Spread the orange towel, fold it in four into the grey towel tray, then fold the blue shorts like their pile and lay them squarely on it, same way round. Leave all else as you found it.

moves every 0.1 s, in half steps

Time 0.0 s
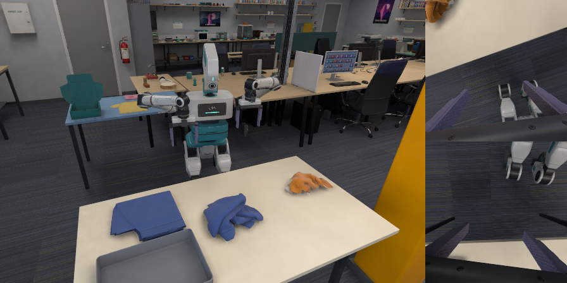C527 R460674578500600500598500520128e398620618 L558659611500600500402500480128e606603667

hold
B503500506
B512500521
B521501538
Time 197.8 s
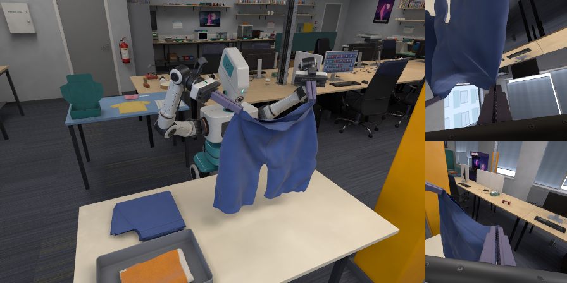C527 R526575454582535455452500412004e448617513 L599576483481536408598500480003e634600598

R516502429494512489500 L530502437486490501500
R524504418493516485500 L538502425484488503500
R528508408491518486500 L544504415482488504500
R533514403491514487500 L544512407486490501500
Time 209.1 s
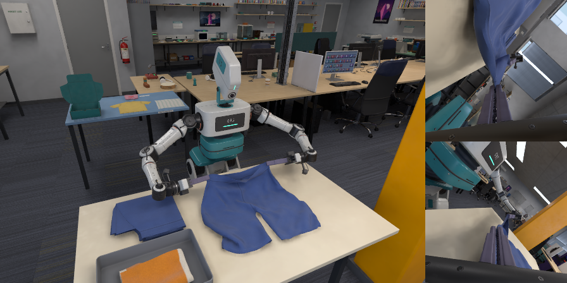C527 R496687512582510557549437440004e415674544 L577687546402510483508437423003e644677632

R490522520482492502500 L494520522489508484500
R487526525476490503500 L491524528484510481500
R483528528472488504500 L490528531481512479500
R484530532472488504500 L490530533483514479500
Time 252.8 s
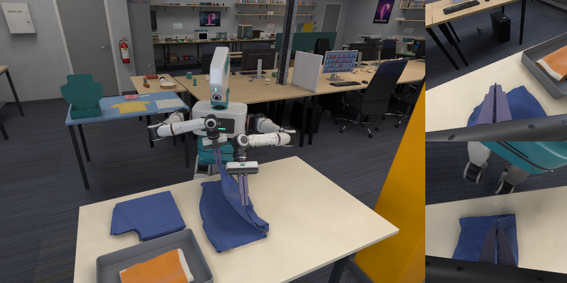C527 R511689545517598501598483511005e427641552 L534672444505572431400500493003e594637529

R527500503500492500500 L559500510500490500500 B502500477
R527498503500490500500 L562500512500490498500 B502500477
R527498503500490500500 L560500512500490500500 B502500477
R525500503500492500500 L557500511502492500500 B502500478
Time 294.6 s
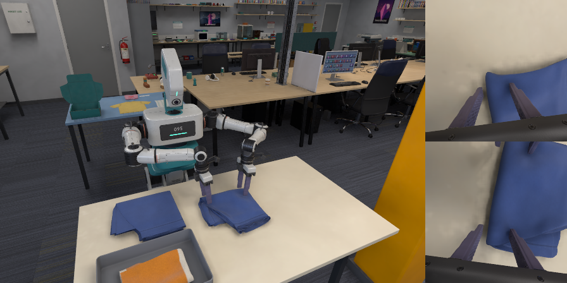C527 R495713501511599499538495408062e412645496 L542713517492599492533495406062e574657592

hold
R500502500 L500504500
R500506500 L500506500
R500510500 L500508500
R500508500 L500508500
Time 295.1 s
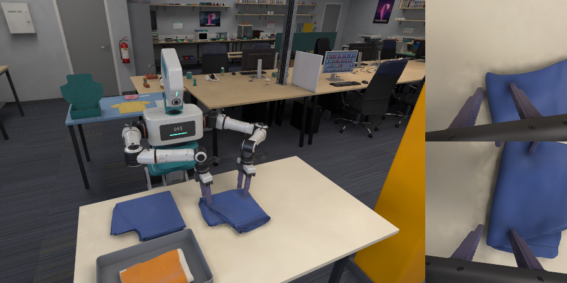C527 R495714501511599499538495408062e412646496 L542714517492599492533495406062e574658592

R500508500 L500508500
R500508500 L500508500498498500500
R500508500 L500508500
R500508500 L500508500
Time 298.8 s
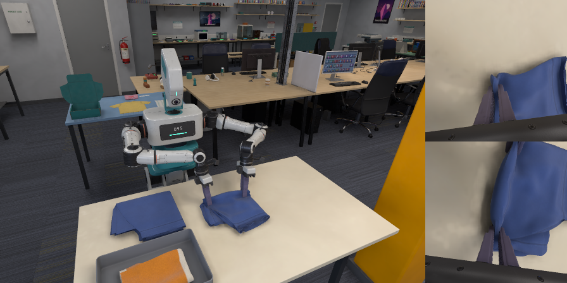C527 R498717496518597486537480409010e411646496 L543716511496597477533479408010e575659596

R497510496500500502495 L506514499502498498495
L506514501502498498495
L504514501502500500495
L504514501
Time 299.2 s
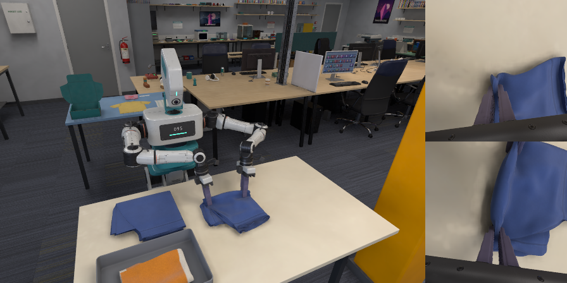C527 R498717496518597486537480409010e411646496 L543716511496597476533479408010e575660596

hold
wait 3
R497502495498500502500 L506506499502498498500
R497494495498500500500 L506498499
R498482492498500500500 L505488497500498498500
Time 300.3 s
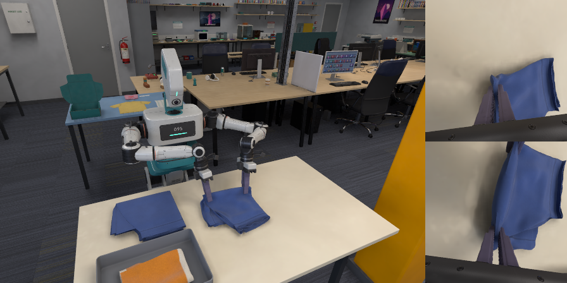C527 R498708493520596482537475411010e410641496 L544708509499597474534476409009e575657594

R503454487496500499500 L503458487495500497500
R505454485493500497500 L503458485495500497500
R503454485493500497500 L503458485493500497500
R503452485 L503458487
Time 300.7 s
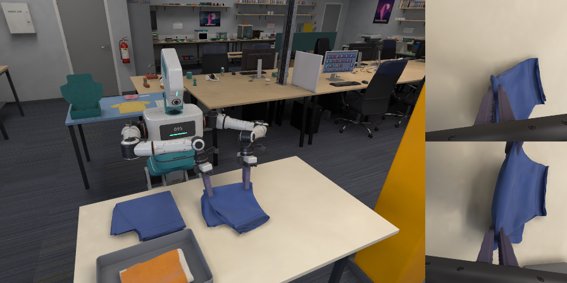C527 R499699491521595478537472411010e410636496 L545700507500596471534473410009e574654592

R505452485496500499500 L503458485496500499500
R505454483493500497500 L503458483493500497500
R503454483493500497500 L503458485493500497500
R503454483493500497500 L503458485495500497500
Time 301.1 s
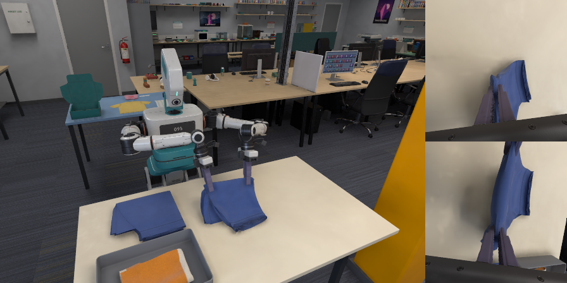C527 R499688487522594475537468413010e410631497 L545690503502594467533469411009e574651590

R503454485 L502458487495500497500
R503452485496500499500 L500456488495500497500
R501452485495500497500 L499456486496500499500
R499452484495500497500 L499456486496500499500
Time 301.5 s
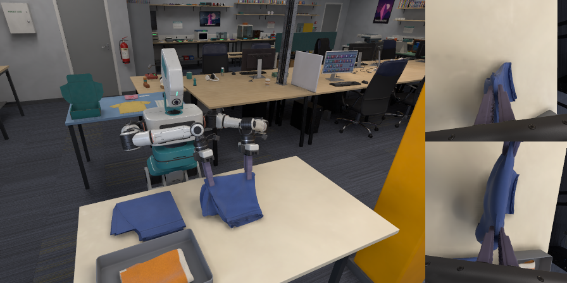C527 R500677483524593472536464414010e410626499 L545679500503593464533465412009e572647586

R499452484 L499456486
R501452484496500499500 L497456486497500496500
R499454484496500499500 L497456484495500497500
R497454484495500497500 L495456485
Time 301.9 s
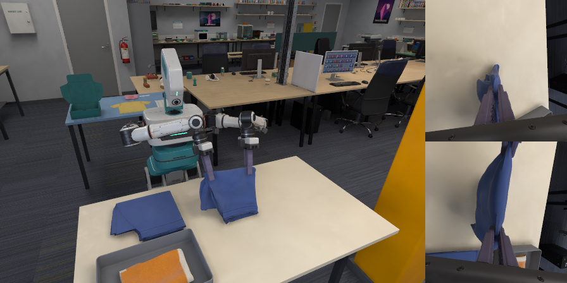C527 R500666480525592470536462415010e410622500 L545670497504592462532463413009e570643582

R495454485495500497500 L493458485496500499500
R492456483496500499500 L493460485495500497500
R492458483496500499500 L491460486495500497500
R489460484496500499500 L487462484
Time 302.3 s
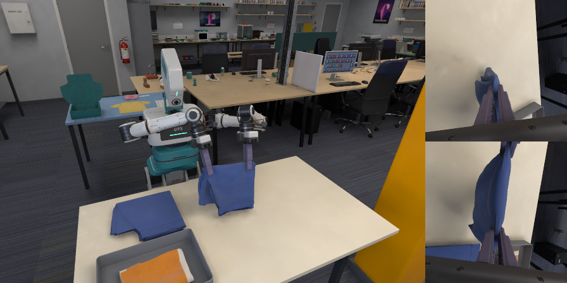C527 R498657476526591467536459416010e409618502 L543660494505591459531460414009e568639578

R482460481495500497500 L480464484496500499500
R478466482 L476468484
R478472484498500498500 L479472486495500497500
R483478487 L483480489
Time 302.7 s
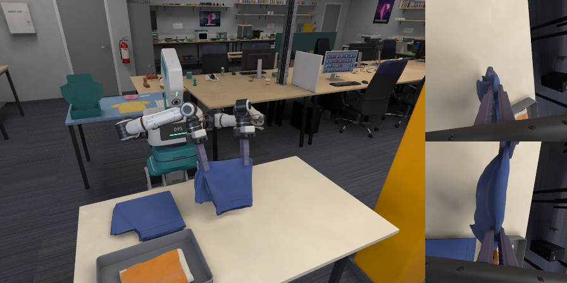C527 R494649472527590465535457417010e406615502 L538653490506590457531458415009e564635573

R488484492498502498500 L488486492
L493494495498500500500
R498498498498500500500
R500500500
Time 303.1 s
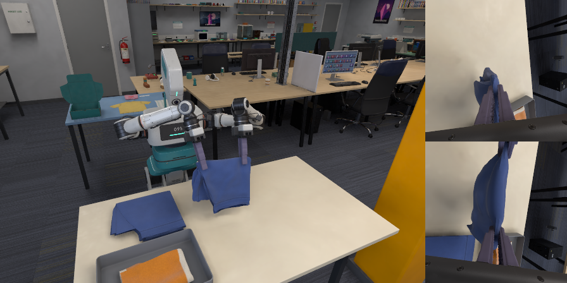C527 R492647471527589464534456417010e405615502 L537652489506590456531457415009e563634572

hold
hold
hold
hold
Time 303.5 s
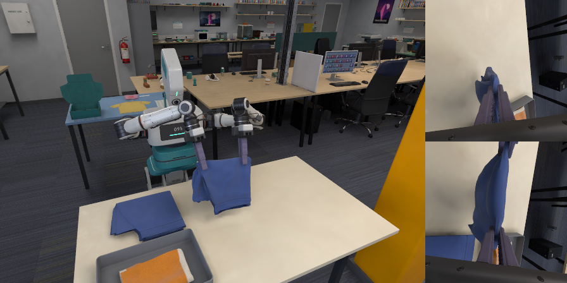C527 R492647471527589464535456417010e405615502 L537652489506590456531457415009e563634572

hold
hold
hold
hold
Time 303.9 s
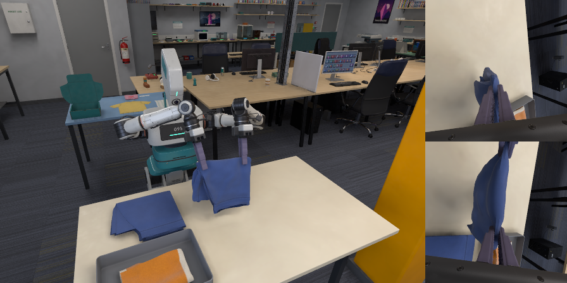C527 R493647471527589464535456417010e405615502 L537652489506590456531457415009e563634572

hold
hold
hold
hold
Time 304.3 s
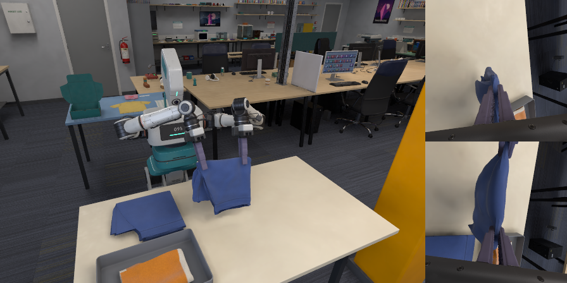C527 R493647471527589464535456417010e405615502 L537652489506590456531457415009e563634572

hold
hold
hold
hold
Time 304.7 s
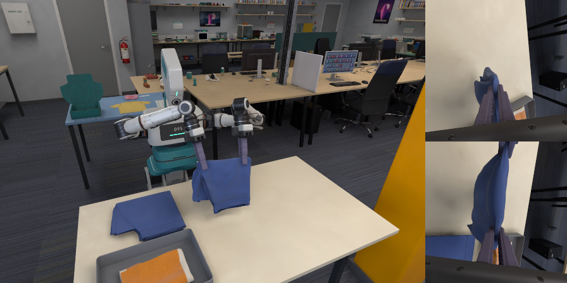C527 R493647471527589464535456417010e405615502 L537652489506590456531457415009e563634572

hold
hold
hold
R498498500
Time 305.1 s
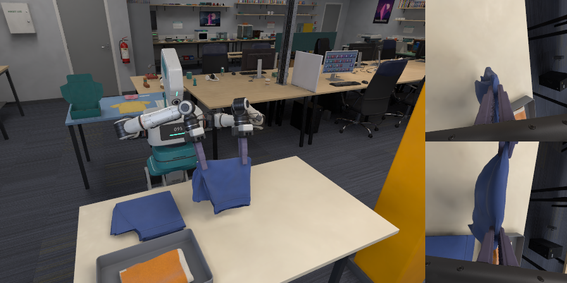C527 R493647471527589464535456417010e405615502 L537652489506590456531457415009e563634572

R491496498 L493496497
R483494495500500498500 L483492495
R472490491 L470488494
R463488489498500498500 L462486492498500498500e485480487
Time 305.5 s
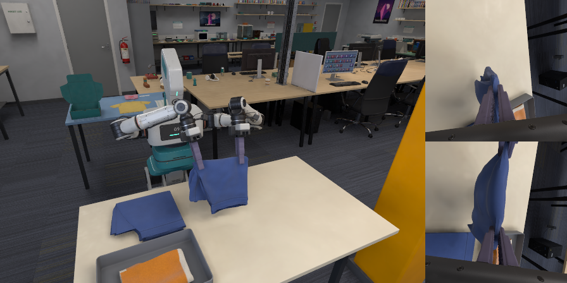C527 R488646470528589464534456417010e401615501 L532650488506590456531457415009e562632570

R454486487 L455482489496500499500e484468491
R448486486498500498500 L448482486e479466488
R446488485498500498500 L446484485496500501500
R445490483498500498500 L447488482496500499500
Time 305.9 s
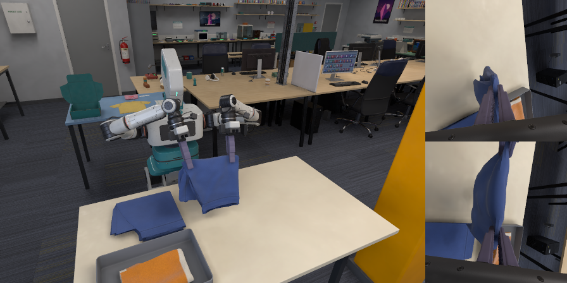C527 R476644466529588462534454418010e391615500 L521647485507589454531454417009e557626567

R447494480498500498500 L449492482496500499500
R449496478498500498500 L447496480496500499500
R449498478498500498500 L449498478496500499500
R447498480498500498500 L449498478
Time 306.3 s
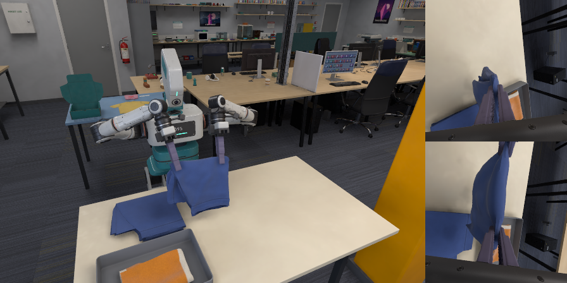C527 R465643462530587461534452419010e380617499 L509646480508587452531452418009e550624561

R447500480496500499500 L447498478496502501500
R447500478496500499500 L447498478494502499500
R448500476 L449498478
R447500478498500498500 L449498478496500499500
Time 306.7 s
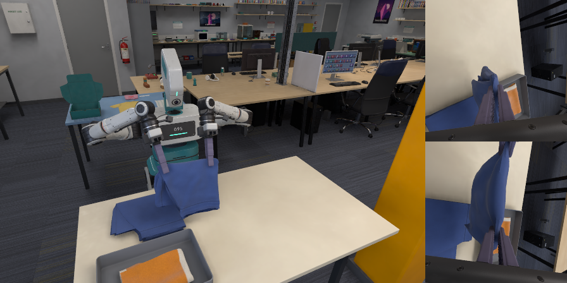C527 R455643458531586459533450420010e369621500 L499646476507586450530450418009e543622555

R447500478496500499500e453506512 L449498478496500499500
R447498478496502499500e454506514 L447498478494500499500
R449496478496502499500 L447498478
R449500478496500499500 L449500478496500499500
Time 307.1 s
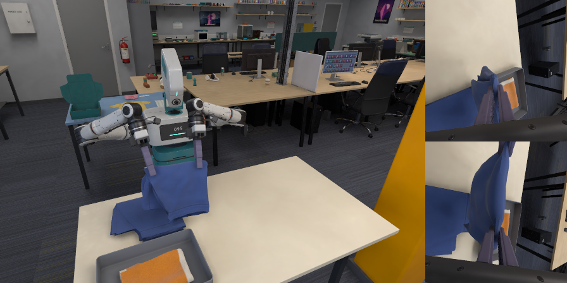C527 R441643452531584456532447422009e359623503 L486646470508585448530448420009e533620551

R448500476 L449500478
R448500476498500498500 L446498476496502499500
R446500474495500497500 L446498474494502499500
R441502471493500497500 L443500471493500497500
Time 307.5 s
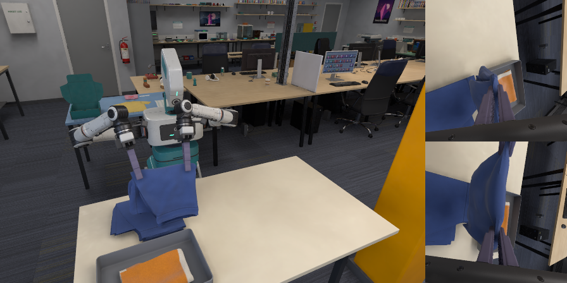C527 R429643447533583454532445423009e351627505 L474646465508583445529445421009e523619547

R440504465493500497500 L440504465493500497500
R441506463493500497500 L441508463493500497500
R453510469494502499500 L453510469491500498500
R467512476494502499500 L465512477
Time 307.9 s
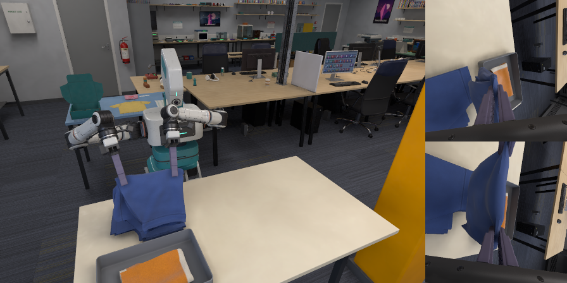C527 R418645439534580450531441425009e343631509 L462648458510581442528441424009e509619544

R483520487496500499500 L481518488494502499500
R493526495 L495524495
R500526500 L502526500
R500524502 L500522502
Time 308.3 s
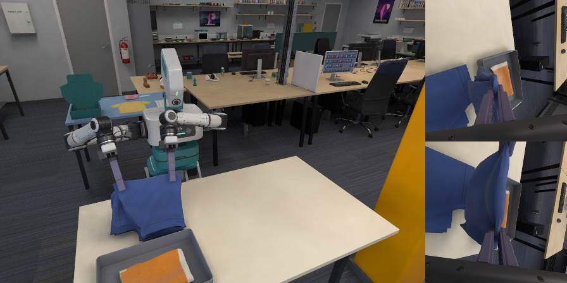C527 R416651438534579450531440426009e340634510 L460653456510579440527440425009e509621543

R500514500 L500512502
L500504500
hold
hold
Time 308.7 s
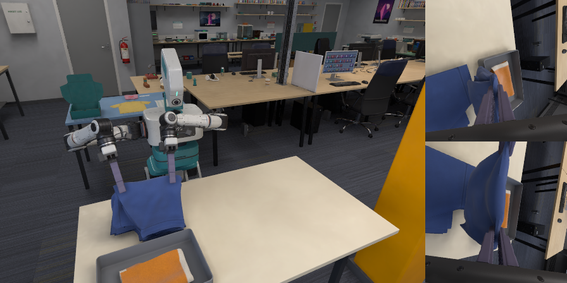C527 R416652438534580450531440426009e340635511 L460654456510579440527440425009e510622542

hold
hold
L500496500
hold
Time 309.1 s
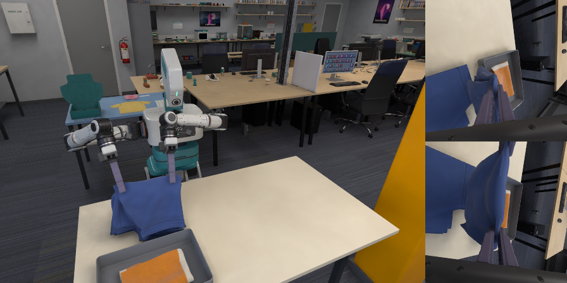C527 R416652438534579450531440426009e340635511 L460654456510579440527440425009e509622542

hold
hold
hold
hold
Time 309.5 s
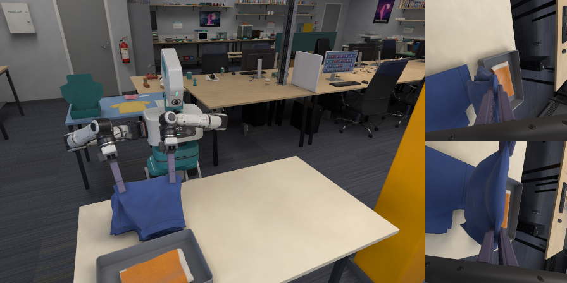C527 R416652438534579450531440426009e340635511 L460654456510579440527440425009e509622542

hold
hold
hold
hold
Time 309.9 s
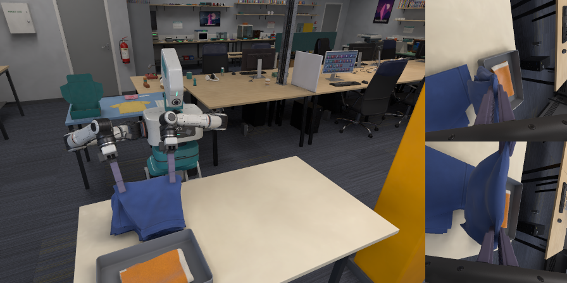C527 R416652438534579450531440426009e340635511 L460654456510579440527440425009e509622542

hold
hold
R498504502 L500502502
R499510504 L501508506500498500500
R500518508 L502516508
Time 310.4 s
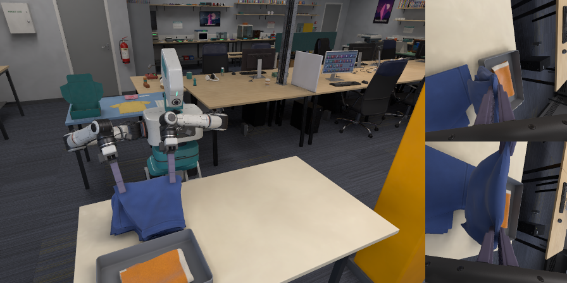C527 R416653439534579450531440426009e339636511 L460655457510579440527440425009e510622542

R498522511500498498500 L500522510
R498528513 L498526513498498500500
R498532513 L497528515
R497534513 L499530515
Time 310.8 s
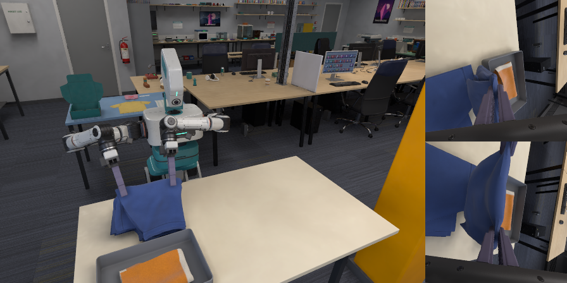C527 R416659441535579450531440426009e336639513 L460660459511579440528440426009e513625542

R497534515 L498530513
R497534515 L497532513
R495534515500498500500 L495534515
R495534513 L495532515
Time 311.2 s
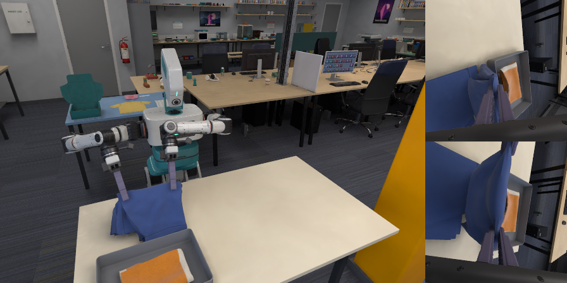C527 R415668444535579450531440427009e333642516 L460668463511579440528440426009e516628541

R495532513 L495530515
R495532515 L495530515502498502500
R493530518 L493530518
R492530520502500502500 L492528520502500502500
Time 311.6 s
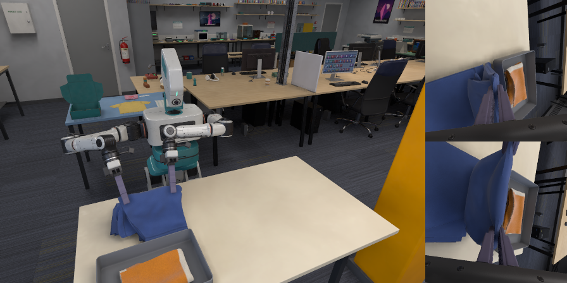C527 R414675448535579450532440427009e329644520 L458675466511580441529440425009e517631541

R490530520 L492528520
R492528522502500502500 L490528522502500502500
R490528522504500501500 L490526522504500501500e499516496
R489526525 L491526524e499518496
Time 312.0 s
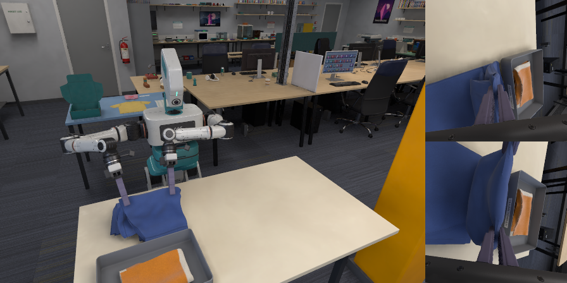C527 R412680452534581452532442426009e327646523 L456680470510581442530442424009e518634541

R489528527502500502500 L489526527502500502500
R489526527502500502500 L489526527502500502500
R489524527504500501500 L489524527504500501500
R489522525 L489522527
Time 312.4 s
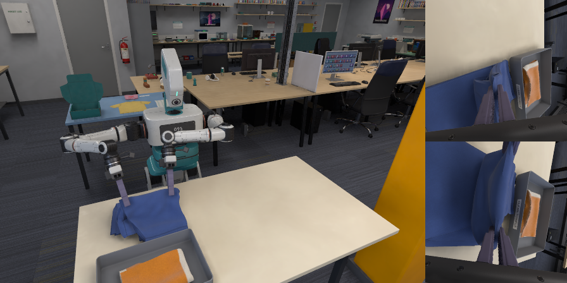C527 R410686458534582454533444424009e323647527 L454686476509582444530444423009e518637540

R490518522 L491518524502500502500
R493514518502500502500 L493512518
R495508513 L494508511502500500500
R497504507 L497506505
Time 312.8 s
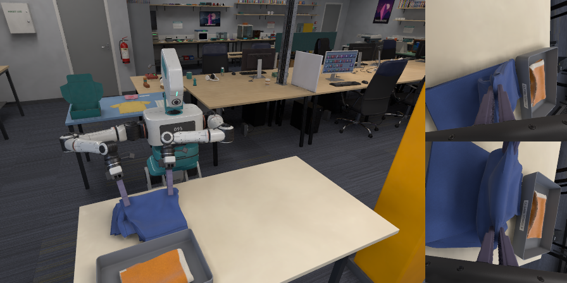C527 R408690463533583455533446423009e322647530 L452690481509583445531446422009e518638540

hold
hold
hold
hold
R498502502 L499502504
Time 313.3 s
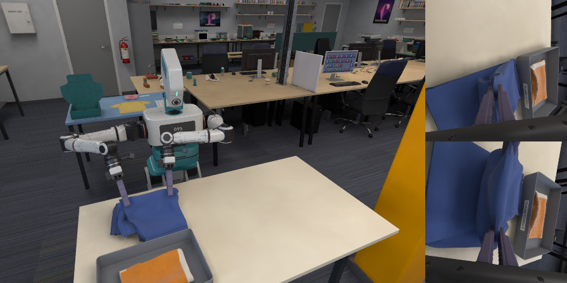C527 R408690463533583455533446423009e321647530 L452690481509583446530446422009e518638540

R495506507 L495504507
R492510512502500500500 L494508511502500502500
R491512516502502502500 L493514516502502502500
R492516520502502502500 L491516518502502502500
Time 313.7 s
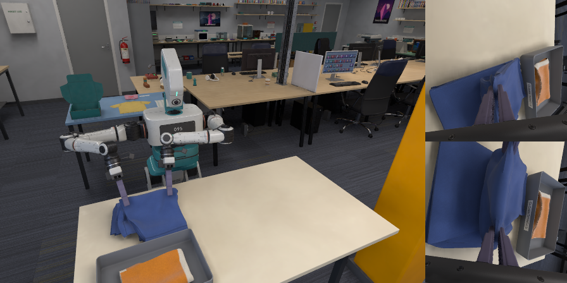C527 R406693466532584456533447422009e320648532 L451693484508584447530447421009e518639540

R490518522502500502500 L490516520502502502500
R488518523504500501500 L488518521504502501500
R488518523504500501500 L488518521504500501500
R488518523504502501500 L488518521505500503500
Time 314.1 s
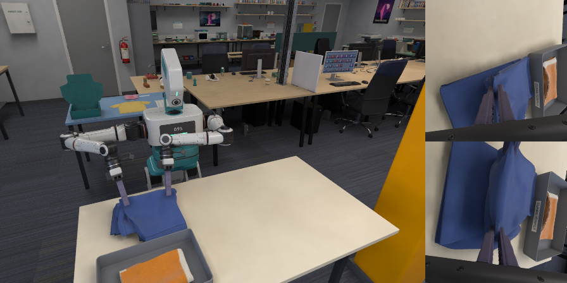C527 R404697471531585458533449421009e318648536 L448697488507586449531450419009e517641539

R486518523505502503500 L488518523
R488518523505500503500 L488518523504502501500
R488518523504500501500 L488518523506502501500
R489518525504500501500 L488518523506500501500
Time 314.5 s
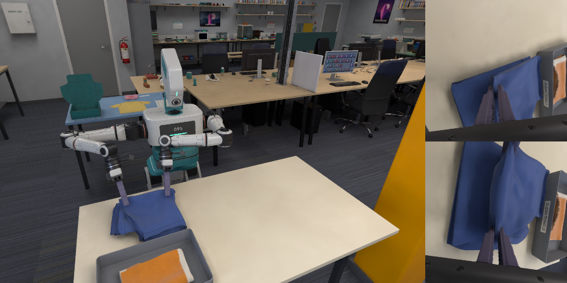C527 R401700475530587461533452419009e317648540 L446700493505587452530452417009e516643539

R487516525507500503500 L488518523507500503500
R486518523507500503500 L488518523507500503500
R488518523507500503500 L488518521506498501500
R490518520507500503500 L489516518506498501500
